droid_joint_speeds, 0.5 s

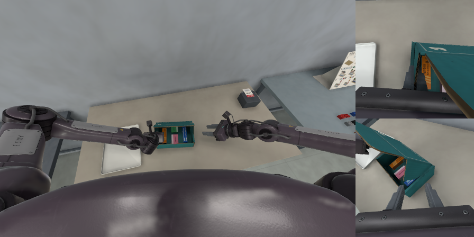R joints 68 80 -112 119 -11 2 65, 405 -182 192, 37 63 -69, 78 -61 -14, 44. L joints 70 38 -124 111 -15 -64 129, 437 114 118, 64 0 -77, -2 -100 -1, 2. Torso joints 935. Base. Camera 122 -5 791, 52 -3 -85, -5 -100 0

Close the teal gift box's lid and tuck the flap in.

[-0.14, -0.20, -0.16, -0.47, 0.77, 1.14, -0.90, 0.60, 0.00, 0.00, 0.00, 0.00, 0.00, 0.00, 0.00, 1.00, -0.001, 0.000, 0.000, 0.000]
